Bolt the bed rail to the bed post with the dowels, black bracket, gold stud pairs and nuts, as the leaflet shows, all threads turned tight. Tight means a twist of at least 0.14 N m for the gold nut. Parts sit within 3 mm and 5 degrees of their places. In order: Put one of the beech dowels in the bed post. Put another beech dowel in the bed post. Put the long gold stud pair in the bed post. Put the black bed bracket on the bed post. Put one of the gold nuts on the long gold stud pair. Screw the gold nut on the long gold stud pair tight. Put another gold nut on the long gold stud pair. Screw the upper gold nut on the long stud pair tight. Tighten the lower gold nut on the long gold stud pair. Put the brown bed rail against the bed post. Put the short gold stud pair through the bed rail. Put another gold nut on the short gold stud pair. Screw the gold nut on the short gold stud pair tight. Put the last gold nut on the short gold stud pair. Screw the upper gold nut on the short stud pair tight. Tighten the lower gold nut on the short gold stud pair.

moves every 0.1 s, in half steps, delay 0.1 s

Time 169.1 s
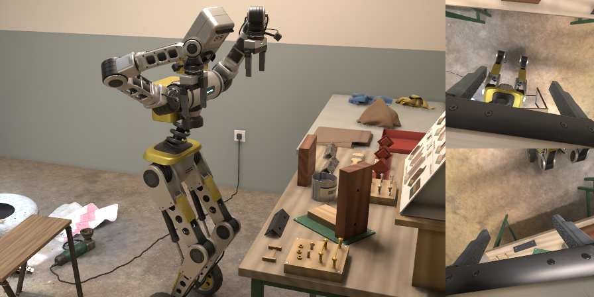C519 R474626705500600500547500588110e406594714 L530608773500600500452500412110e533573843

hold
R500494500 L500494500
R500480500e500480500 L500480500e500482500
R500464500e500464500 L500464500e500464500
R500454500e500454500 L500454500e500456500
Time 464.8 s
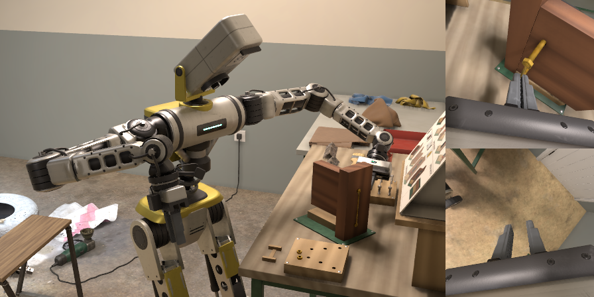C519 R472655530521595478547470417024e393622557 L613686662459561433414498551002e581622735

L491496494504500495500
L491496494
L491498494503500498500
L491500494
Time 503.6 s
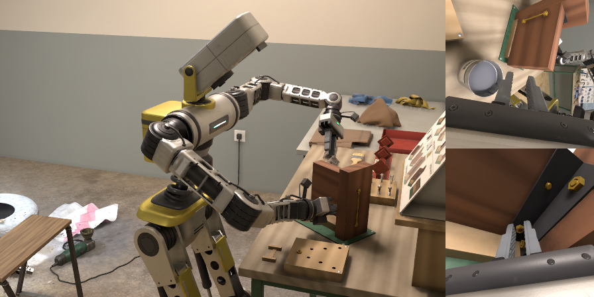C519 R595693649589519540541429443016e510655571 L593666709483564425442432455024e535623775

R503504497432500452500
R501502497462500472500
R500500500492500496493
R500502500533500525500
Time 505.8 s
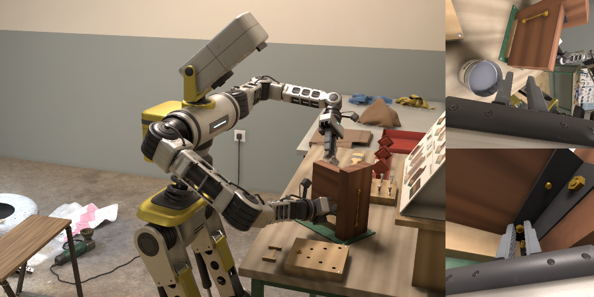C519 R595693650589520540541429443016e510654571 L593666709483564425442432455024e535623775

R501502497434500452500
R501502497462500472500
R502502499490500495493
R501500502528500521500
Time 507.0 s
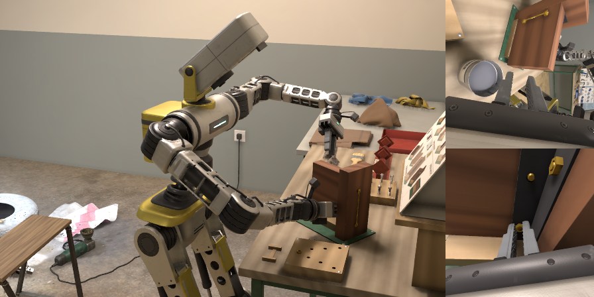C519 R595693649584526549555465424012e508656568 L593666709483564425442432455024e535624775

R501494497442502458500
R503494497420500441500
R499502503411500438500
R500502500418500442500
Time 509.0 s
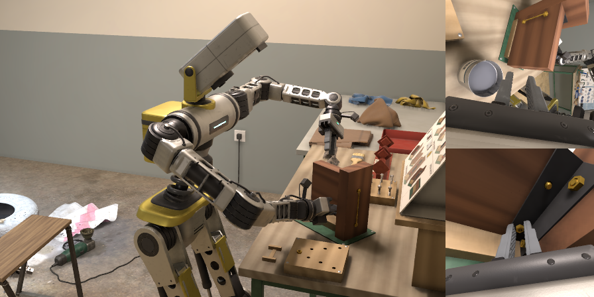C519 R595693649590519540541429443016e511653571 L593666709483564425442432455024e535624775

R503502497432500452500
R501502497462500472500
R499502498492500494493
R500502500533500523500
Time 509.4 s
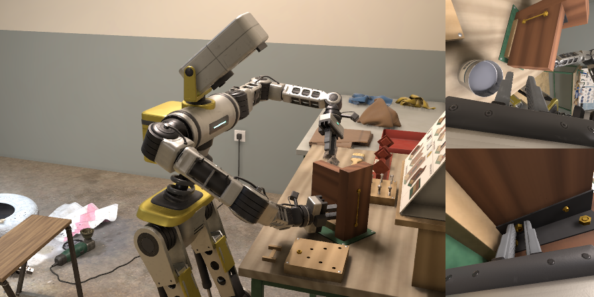C519 R595693649594505534510402485016e515653576 L593666709483564425442432455024e535624775

R502500499562500543500
R500498500549500535495
hold
R500498500503500501504
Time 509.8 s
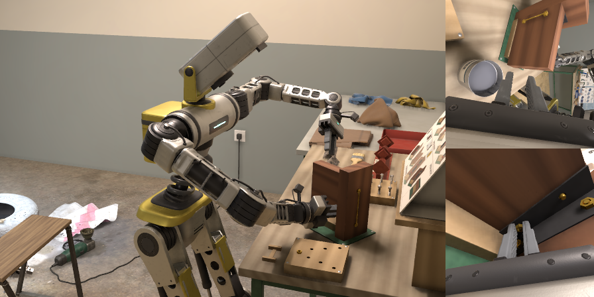C519 R595694649592514537530414458012e513653573 L593666709483564425442432455024e535624775

R500500500
hold
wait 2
R502500499530500522500
R501500497560500542500e485500480
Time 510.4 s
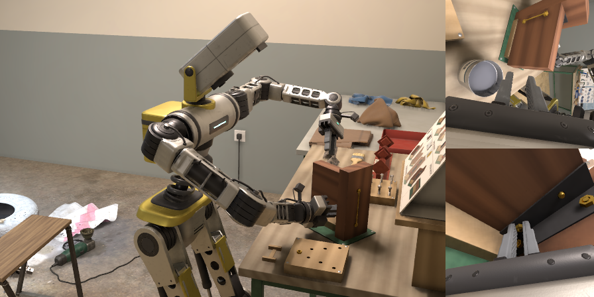C519 R595694649592515537531415457012e512653573 L593666709483564425442432455024e535624775

R501500497573500550500
R501500497568500548500
R501498497543500530500
R501500497511502507510
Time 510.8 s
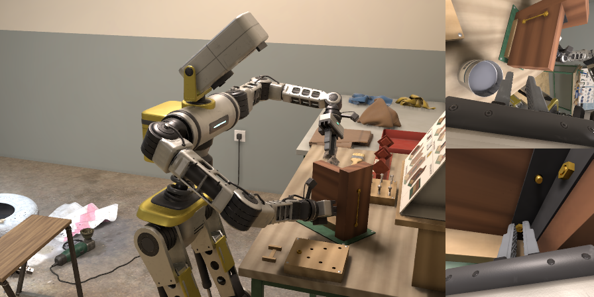C519 R595693649584525547554458427012e509654569 L593666709483564425442432455024e535624775

R500500500473502481505
R504494494442502458500
R500496500421498443500
R499502503411498438500
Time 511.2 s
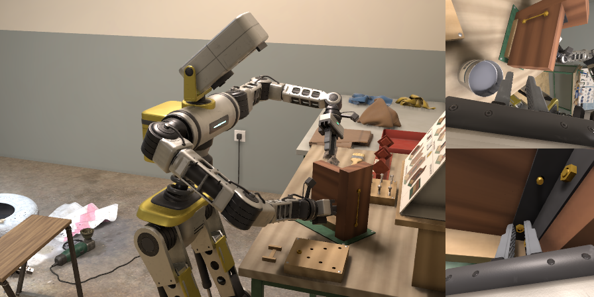C519 R595693649587523543548443433017e510653570 L593666709483564425442432455024e535624775

R500502500418500442500
R501502497434500452500
R501502497462500472500
R500502500492500494492
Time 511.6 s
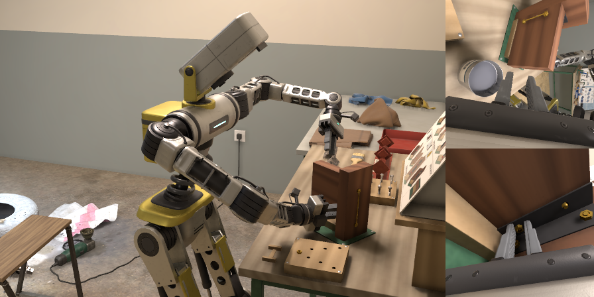C519 R595693649593507535514403480017e515652576 L593666709483564425442432455024e535624775

R500500500527500519500
R502500499557500540500
R501500497579500557496
R501500497587500562496
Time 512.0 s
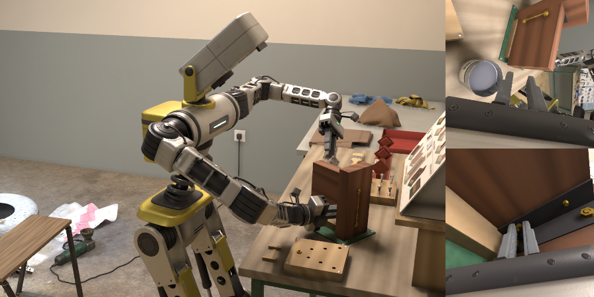C519 R595694649592511536524409466012e514653574 L593666709483564425442432455024e535624775

R499498498582502558500
R500498500567502546500
R502498499540500527500
R501500497510500505510
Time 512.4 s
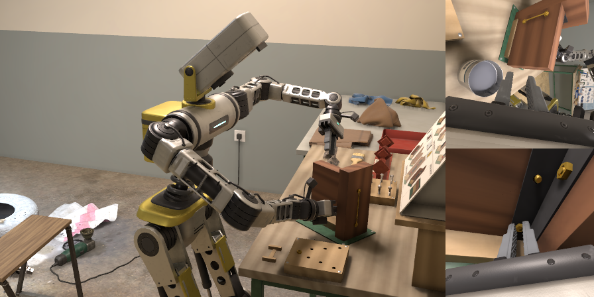C519 R595693649585525547553459426012e509654569 L593666709483564425442432455024e535624775

R499498498472500479504
R504494494442502458500
R503496497421500443500
R499500504410500436500e532484534
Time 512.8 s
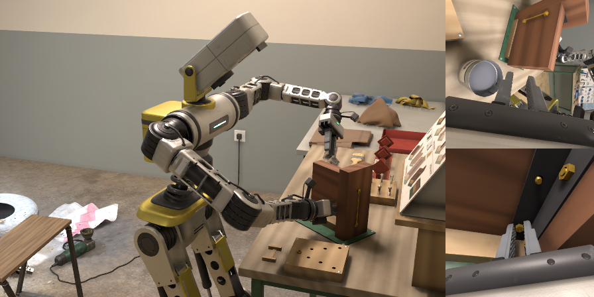C519 R595693649587523544548444433016e510654569 L593666709483564425442432455024e535624775

R500502500416500441500
R501502497432500452500
R503502497460500473500
R500500500490500495493
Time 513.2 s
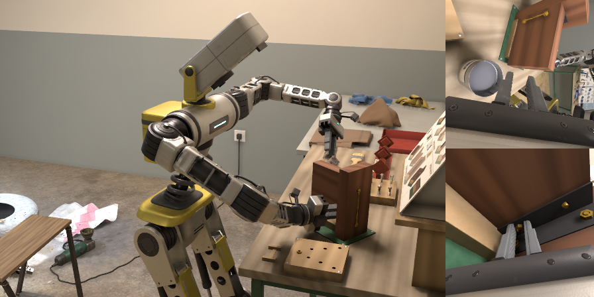C519 R595694649594507535514403480016e515652576 L593666709483564425442432455024e535624775

R500500500527500519500
R500500500557500540500
R501500497578500555496
R501500497589500562500
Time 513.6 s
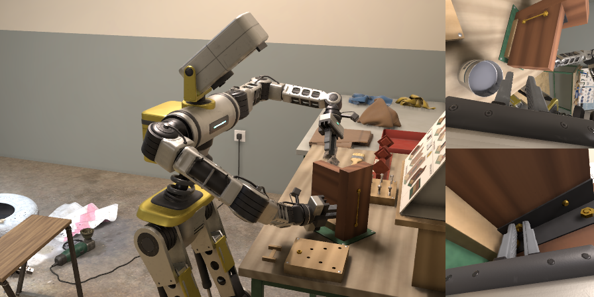C519 R595694649592512536525409466012e514652574 L593666709483564425442432455024e535624775

R499500498583500557496
R499498498568500548500
R500498500538502528500
R501500497508502506510
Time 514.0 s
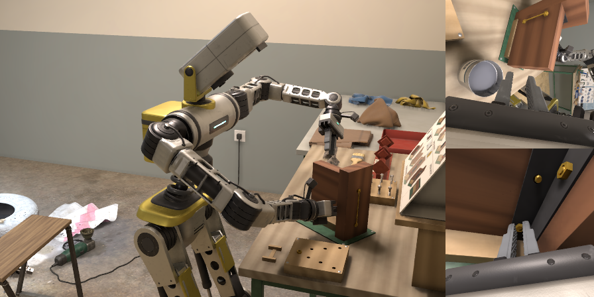C519 R595693649584525548554459426012e509654568 L593666709483564425442432455024e535624775

R502500499475500481504
R504494494445500459500
R503496501421500443500
R499500504410500436500
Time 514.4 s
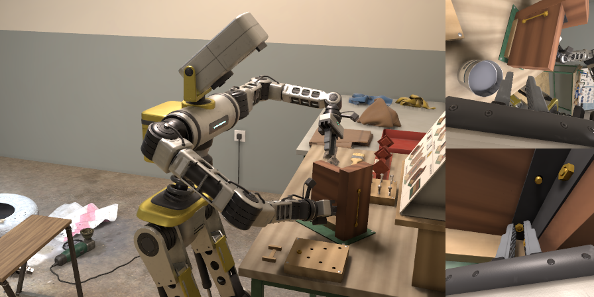C519 R595693649587523544548444433016e510653569 L593666709483564425442432455024e535624775

R500502500416500441500
R503504495432500452500e519494527
R503502497462500472500
R500500500492500496493
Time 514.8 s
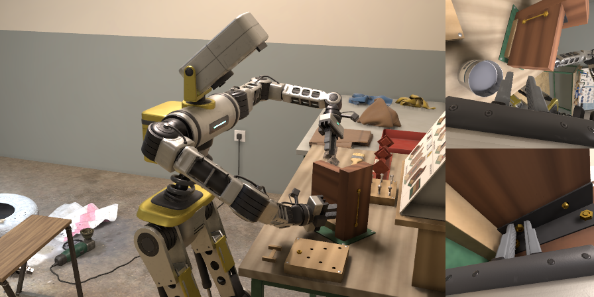C519 R595694649594506535514403480016e515651576 L593666709483564425442432455024e535624775

R500500500533500525500
R500500500562500543495
R500500500548500533500
R500500500519500513500
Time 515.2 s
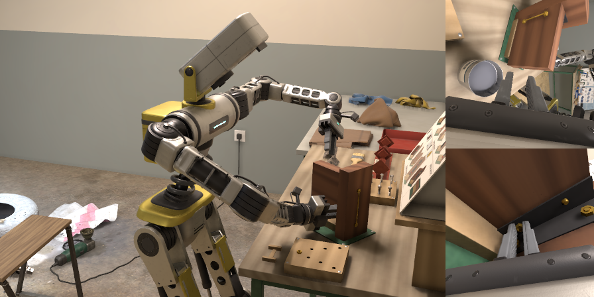C519 R595694649592512537526410464012e514651574 L593666709483564425442432455024e535624775

R500498500503500501504
hold
R500500500500500500500
R500500500
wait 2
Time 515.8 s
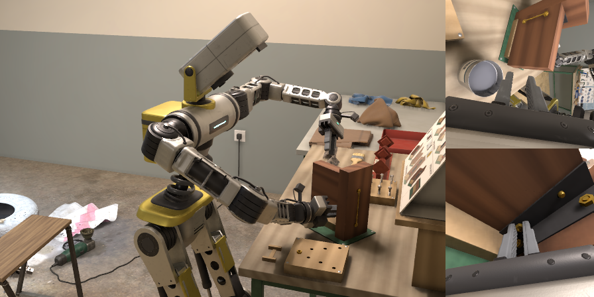C519 R595694649591515538531415457012e514651573 L593666709483564425442432455024e535624775

R500500500529500520500
R500500500560500542500
R500498500571500553500
R500498500568500548500
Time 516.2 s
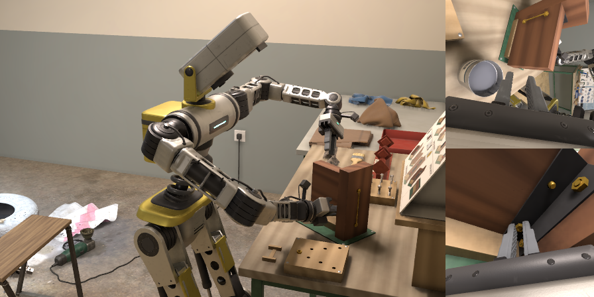C519 R595694649588522543546438436012e512652571 L593666709483564425442432455024e535624775

R500498500543500528500
R501498497511500507510
R500498500475500481505
R504494494442502458500
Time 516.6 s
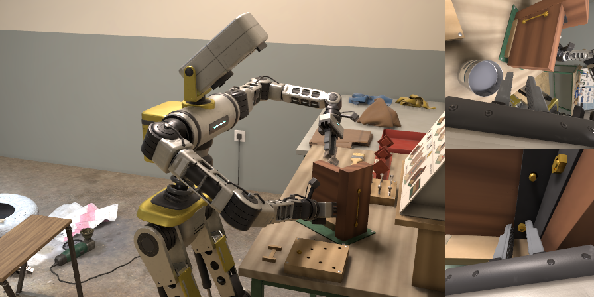C519 R594694650583526549555463425021e509654568 L593666709483564425442432455024e535624775

R501496497421500443500
R499500503410500436500
R500504500416500441500e526492536
R503502497432500452500
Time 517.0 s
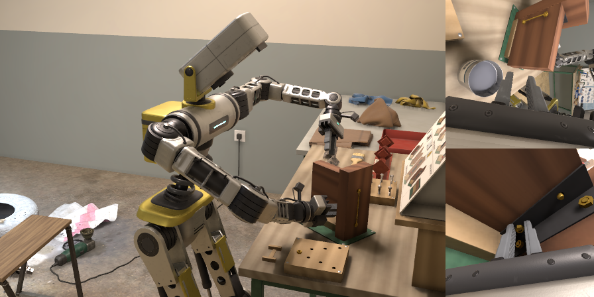C519 R595693650592512536526411463017e514651573 L593666709483564425442432455024e535624775

R501502497462500472500
R500500500492500494492
R500500500528500521500
R500500500557500541500
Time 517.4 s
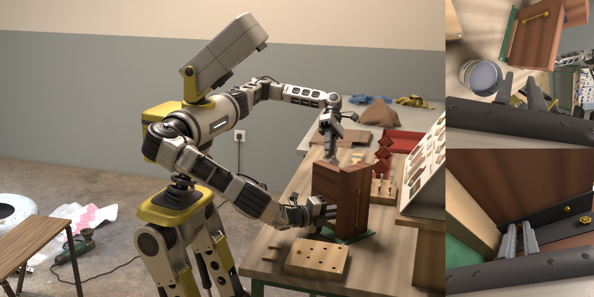C519 R595694649594506535512402483012e516650577 L593666709483564425442432455024e535624775

R501500497578500555496
R501500497589500562496
R500498500583500557500
R500498500568502548500
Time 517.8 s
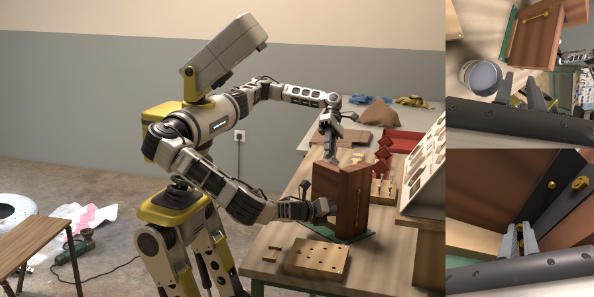C519 R595694649587522543547440436012e512651571 L593666709483564425442432455024e535624775

R500498500538502528500
R501500497508500506510
R500498500474498479504
R500496500445500459500
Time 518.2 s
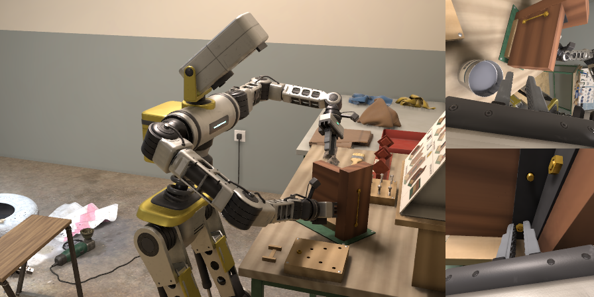C519 R594694650584526548555462425021e510653568 L593666709483564425442432455024e535624775

R504494501421500443500
R499500504410500436500
R500502500416500441500e526490536
R501504496432500452500
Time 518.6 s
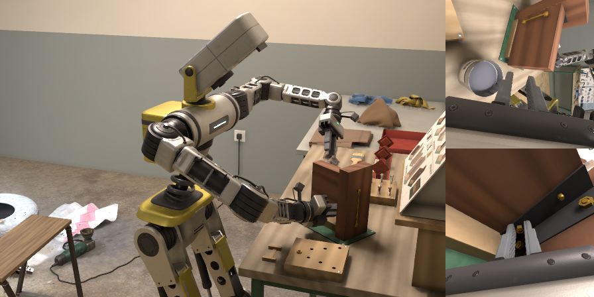C519 R595693650592512537526411463016e514651573 L593666709483564425442432455024e535624775

R503502495462500472500
R500500500492500494493
R501500502528500521500
R500500500557500541500
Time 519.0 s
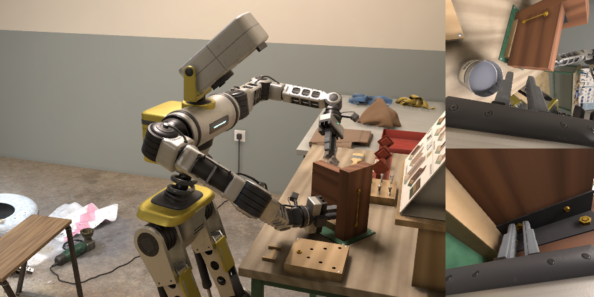C519 R595694649594506535512402483012e517650577 L593666709483564425442432455024e535624775

R499500498578500555496
R500500500589500562496
R500498500582500558500
R500498500568500548500
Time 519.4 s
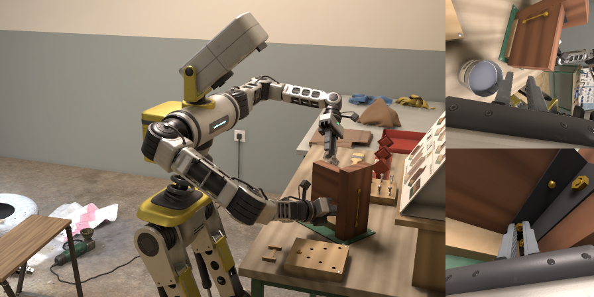C519 R595694649588522543547440435012e512651571 L593666709483564425442432455024e535624775

R500498500540500527500
R501498497508500506510
R499496498472500479504
R504492494442502458500
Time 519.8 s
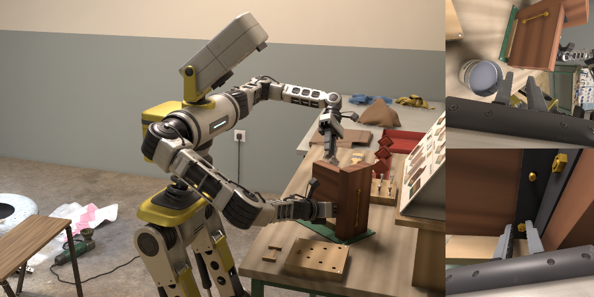C519 R594694650583526548555463425021e510653568 L593666709483564425442432455024e535624776

R500498500421500443500
R499500504410500436500
R500502500416500441500e526490536
R501504497432500452500
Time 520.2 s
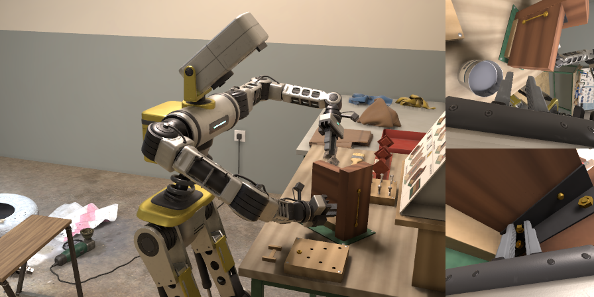C519 R595693650592512536526411463016e515650573 L593666709483564425442432455024e535624775

R503502497462500472500
R502500499492500496493
R500500500533500525500
R499500498562500543500
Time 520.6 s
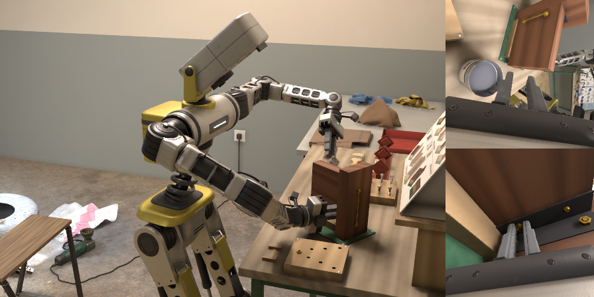C519 R595694649594507535513403482012e517649577 L593666709483564425442432455024e535624775

R499500498548500533496
hold
R500498500503500501496
hold
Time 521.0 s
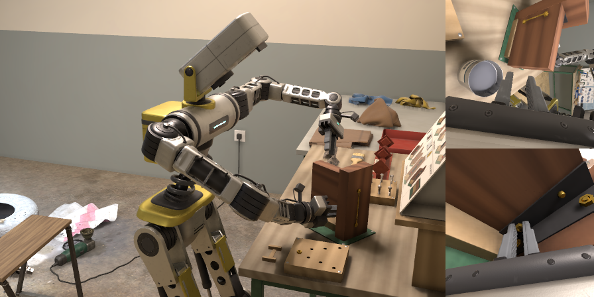C519 R595694649592515537531415457012e515650573 L593666709483564425442432455024e535624775

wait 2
R500500500529500520500
R500500500560500542500
R500498500573500550500
R500498500568500548500
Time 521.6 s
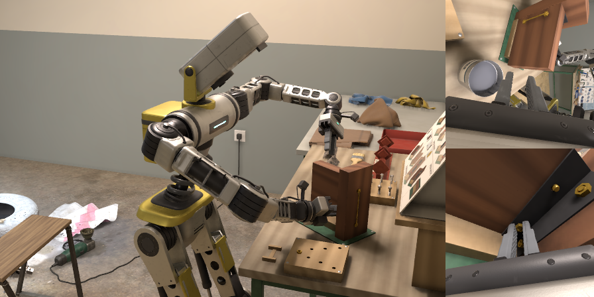C519 R595694649589520541543432441012e513650571 L593666709483564425442432455024e535624775

R499498498543500530500
R501498497513500506510
R500498500474500479504
R504494494442502458500
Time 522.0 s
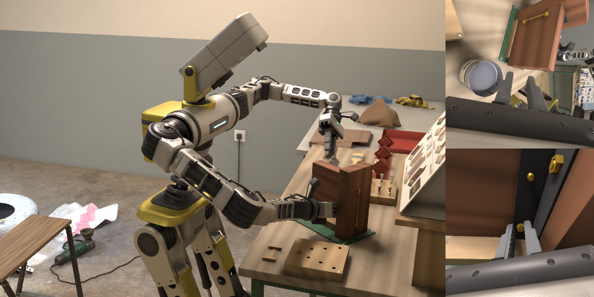C519 R594694650583526549556466424021e510652568 L593666709483564425442432455024e535624775

R500498500419500444500e533474529
R499500503410500436500
R500502500418500440500
R503504497432500452500 L500500500
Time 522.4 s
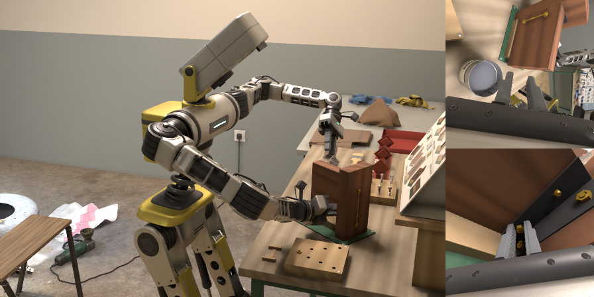C519 R595693650592515537531416457016e515649574 L593666709483564425442432455024e535623775

R501502497460500473500
R500500500492500494493
R500500500528500521500
R500500500557500541500
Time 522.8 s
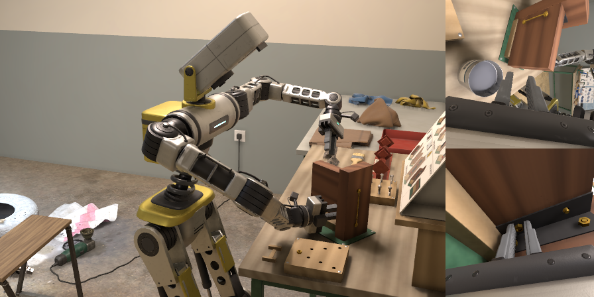C519 R595694649594505534510402485012e517649578 L593666709483564425442432455024e535624775

R501500497578500555496
R501500497589500562496e478502465
R499498498583500557500
R500498500568500548500
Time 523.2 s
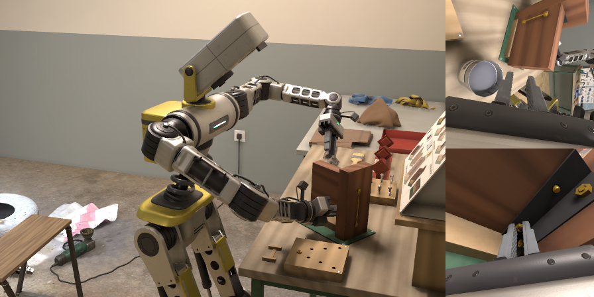C519 R595694649589520541543432440012e514649571 L593666709483564425442432455024e535624775

R500498500540500527500
R501500497508500506510
R499498498473500481504
R504494494443502459500
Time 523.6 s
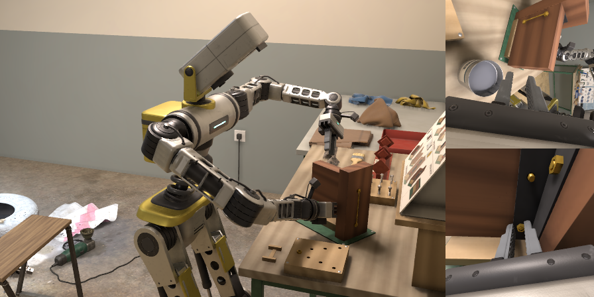C519 R594694650583526549556465425021e511651568 L593666709483564425442432455024e535624775

R500496500421500443500
R499500504410498436500
R500502500416500441500
R503504497432500452500
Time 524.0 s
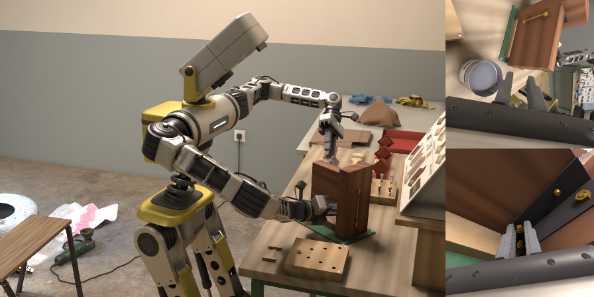C519 R595693650591515538532416456016e516648574 L593666709483564425442432455024e535624775

R503502497462500472500
R500500500492500494493
R500500500527500519500
R500500500557500541500
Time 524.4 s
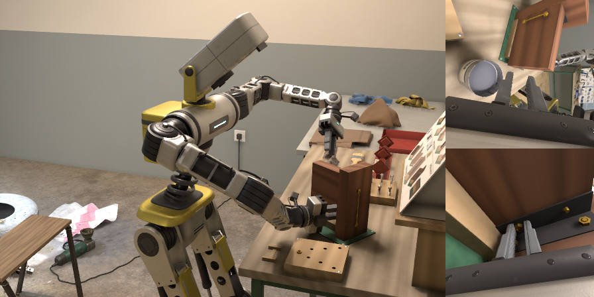C519 R595693649594505534511402485016e518648578 L593666709483564425442432455024e535624775

R501500497579500557496
R501500497589500562500
R499498498583500557496
R500498500568500548500
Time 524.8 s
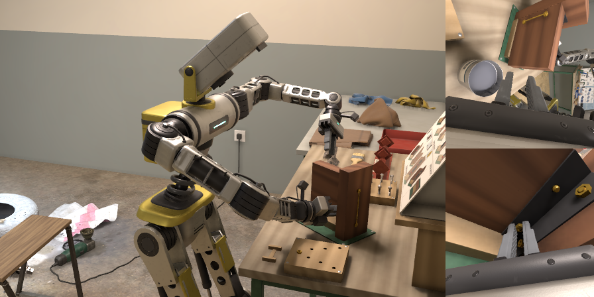C519 R595694649589521541543432441012e514649571 L593666709483564425442432455024e535624775

R500500500540502527500
R501500497510502505510
R499498498473500481504
R504492494443500459500
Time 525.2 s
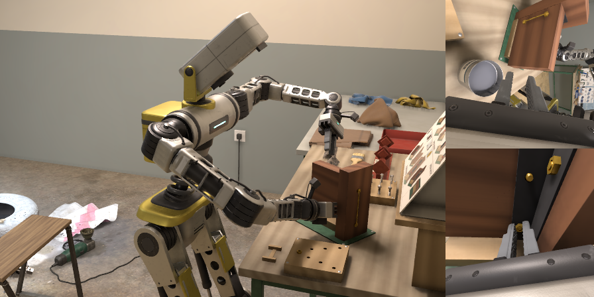C519 R594694650583526549555465424021e511651568 L593666709483564425442432455024e535624775

R504494501421500443500
R503498501410500434500
R500502500416500441500
R501502497432500452500
